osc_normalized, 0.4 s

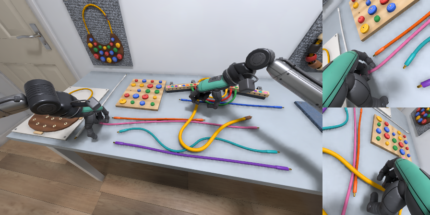R 574 -74 55, 0 0 -100, 32 95 0, 16, tips 17 25 106, 17 69 108, 6 43 74, -10 40 66, -21 39 59. L 440 311 19, -18 -1 -98, -98 -7 18, 47, tips 14 -5 121, 15 -91 122, 7 -44 74, -10 -40 66, -21 -39 59. Base. Head 10 27. Camera 217 16 379, 70 16 -69, 17 -98 -5

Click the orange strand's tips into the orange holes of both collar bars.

[0.000, 0.000, 0.000, 0.000, 0.000, 0.000, 0.67, 0.000, 0.000, 0.000, 0.000, 0.000, 0.000, 0.000, 0.000, 0.000, 0.000, 0.000, 0.000, 0.000, 0.000, 0.000, -0.077, -0.009, 0.031, 0.000, 0.000, 0.000, 0.15, 0.004, -0.030, -0.031, -0.001, 0.032, -0.046, 0.000, 0.000, 0.000, 0.000, 0.000, 0.000, 0.000, 0.000, 0.000, 0.000, 0.000, 0.000, 0.000, 0.000]
